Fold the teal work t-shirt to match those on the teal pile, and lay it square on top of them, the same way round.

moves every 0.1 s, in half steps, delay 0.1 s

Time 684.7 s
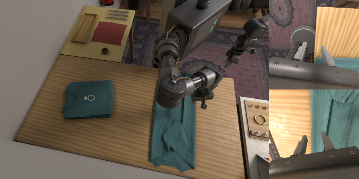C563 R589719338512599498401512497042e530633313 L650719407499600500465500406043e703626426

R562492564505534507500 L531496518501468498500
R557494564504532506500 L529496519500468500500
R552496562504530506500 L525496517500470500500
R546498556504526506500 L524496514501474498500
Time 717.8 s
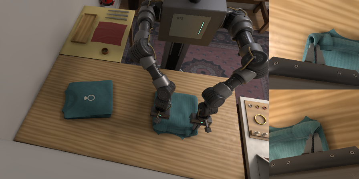C563 R527744313495596473402501519003e502649379 L584743302494596473402500519005e632649353

R503466508504500500500 L501466507505500498500
R503458513507500499500e493474505 L504458511507498499500
R501448516509500500500 L502448514508500497500
R502440519510500498500 L504442520510500498500
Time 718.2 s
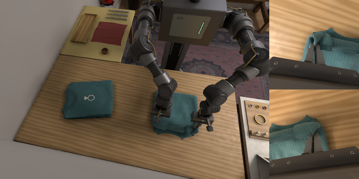C563 R528736315496597477402500519003e501646380 L584736304495597477402500519005e632645354

R505432525512500499500 L505432527511500496500
R506424532513502497500 L508424533513500497500
R508422538514502498500 L508422538513500497500
R506422541514500498500 L509422540513500497500e507436521
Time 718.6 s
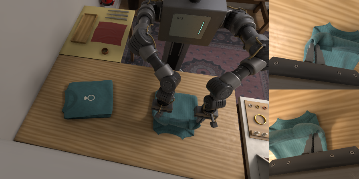C563 R529722320497599484402500519003e500637382 L585722309497599484402500519005e633635356

R510424547514500498500 L508424546513500497500e510434525
R509422554513500497500e496428530 L510422552513500497500
R512422562513500497500 L511424559513500497500
R514424565513500497500 L514426565513500496500
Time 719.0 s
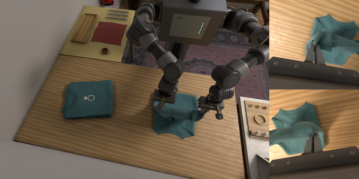C563 R530706330498600493402500519003e499625386 L587706319499600492402500519005e636623360

R515434568514500498500e496438534 L514432570515500496500
R515440568514500498500e501434538 L513438569515500496500e517442533
R514446572517500497500e502436541 L514448572517500497500e515442537
R516452575517500497500e497448537 L515452577517498497500e515446537
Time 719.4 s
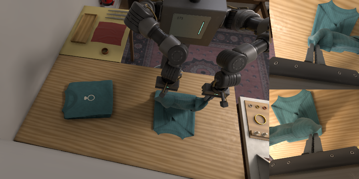C563 R533692343500600502402500519003e498613392 L589692332501600502402500519005e640613365

R516456580518500496500e494454535 L516456580518500496500e515448537
R517458582520500496500e495452538 L516458584520500496500e515452537
R516466584520500496500e491460536 L516466584520500496500e519462529
R517474587520500496500e486472529 L515474586520500496500
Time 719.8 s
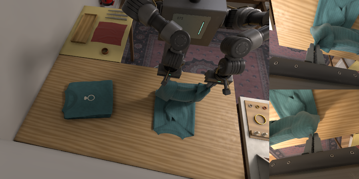C563 R536683359502599514402500519003e496604399 L592683349503599514402500519005e643603372

R520484586520500496500e476484521 L518484585520500496500
R518494585520500496500e472492515 L518494585518500496500
R518500585517500497500e467500513 L517500587517500497500
R516504584515500496500e466504510 L515504586515500496500
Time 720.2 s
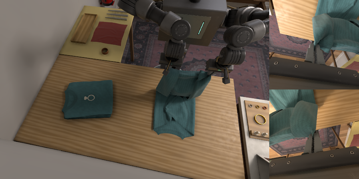C563 R540679376504596526402499519003e492600404 L596679366505597525402501519005e649600375

R514506574515500496500 L514506574514500498500
R512510557513500497500 L510510556513500497500
R508520538510500498500 L506520537512500499500
R504530518508500497500 L502530519509500500500
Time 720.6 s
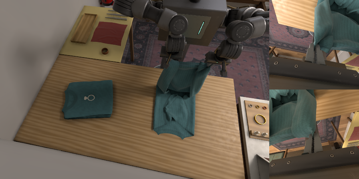C563 R542680389506594534402499519003e486602404 L598680378507594533402500519005e655602374

R498526490 L498526490504500500500
R492516462 L494516463
R487508437 L487508437
R485508423 L483508422
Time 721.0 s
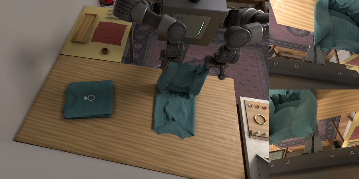C563 R542684388507593537402500519003e485606401 L598684378507593537402500519005e654605371

R484514420 L484514420
R486522426 L486522426
R486532433496500503500 L487532431
R487538436 L487540436496500500500
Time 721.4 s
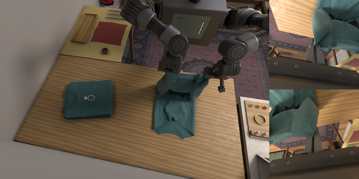C563 R539687371507592537402500519003e494607397 L595687361507593537402500519005e645607369

R487546437495500502500 L488546438
R487552440495500502500 L487550440495500502500
R489552445495500502500 L489552445495500502500
R489550450495500502500 L489550450
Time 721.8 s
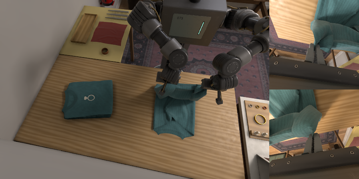C563 R536695361506593535402500519003e502612392 L593695350507593535402500519005e636612366

R491548455 L491548455496500500500
R489550459496500500500 L492550458496500500500
R490552462496500500500 L493552461493500501500
R492552462495500502500 L493552461
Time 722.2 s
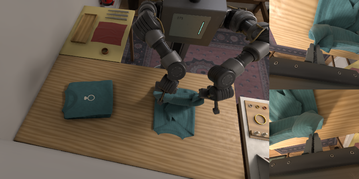C563 R534706350506594532402500519003e507620387 L591706339506594532402500519005e629619363

R494552463 L493550465496500500500
R494550468495500502500 L494552468496500500500
R495550470 L495550470495500502500
R494550472496500500500 L495550473
